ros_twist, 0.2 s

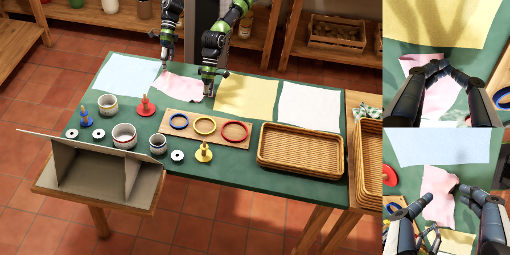R 391 -89 86, 20 0 -98, -98 0 -20, 51, tips 0 -35 146, 12 33 146, -12 33 146. L 479 111 26, 0 0 -100, 100 0 0, 0, tips 0 3 144, 12 -3 146, -12 -4 145. Base. Camera 1642 294 1187, -63 -13 -76, -23 97 1

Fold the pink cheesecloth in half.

right_twist: {linear: {x: 0.004, y: 0.000, z: -0.002}, angular: {x: 0.00, y: 0.00, z: 0.00}}
right_gripper: {position: 0.045}
right_thumb: {thumb_x: 0.000, thumb_y: 0.023, thumb_z: 0.001}
right_index: {index_x: 0.000, index_y: -0.020, index_z: -0.001}
right_middle: {middle_x: 0.000, middle_y: -0.018, middle_z: 0.000}
left_twist: {linear: {x: 0.001, y: -0.003, z: 0.003}, angular: {x: 0.00, y: 0.00, z: 0.00}}
left_gripper: {position: 0.000}
left_thumb: {thumb_x: 0.000, thumb_y: 0.007, thumb_z: 0.003}
left_index: {index_x: 0.000, index_y: -0.011, index_z: 0.006}
left_middle: {middle_x: 0.000, middle_y: -0.012, middle_z: 0.004}
cmd_vel: {linear: {x: 0.000, y: 0.000}, angular: {z: 0.00}}
